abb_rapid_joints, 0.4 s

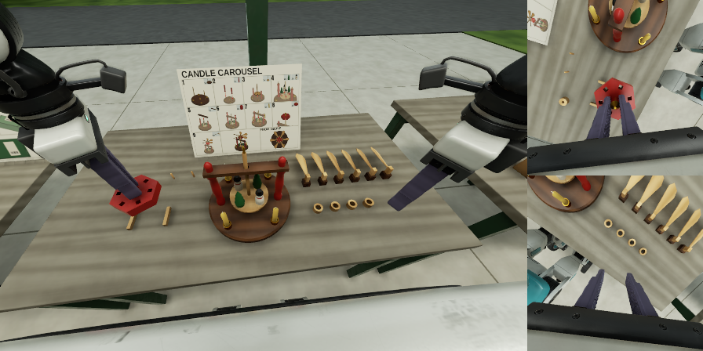R joints 118 77 -96 134 -71 101 28, 300 -300 207, 0 0 -100, 50 -86 0, 45. L joints 118 58 -102 120 -72 93 3, 374 242 204, 0 1 -100, -85 -52 0, 17. Torso joints 297. Base. Head -6 52. Camera 145 -7 500, 62 -6 -78, -10 -100 0
T_ROB_R: MoveAbsJ [118.2,77.2,-95.8,133.9,-70.5,101.1,28.1], vmax, fine, tool0;
T_ROB_R: g_MoveTo 45.5;
T_ROB_L: MoveAbsJ [117.8,57.8,-102.3,120.0,-71.8,93.1,2.6], vmax, fine, tool0;
T_ROB_L: g_MoveTo 17.4;
Set_torso [297.1];
Set_base [0.0,0.0,0.0];
Set_head [-5.6,51.6];

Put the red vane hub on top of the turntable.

T_ROB_R: MoveAbsJ [118.3,77.2,-95.8,133.8,-70.4,101.1,28.0], vmax, fine, tool0;
T_ROB_L: MoveAbsJ [121.3,39.4,-98.3,108.1,-63.4,94.0,9.2], vmax, fine, tool0;
T_ROB_L: g_MoveTo 1.3;
Set_torso [296.3];
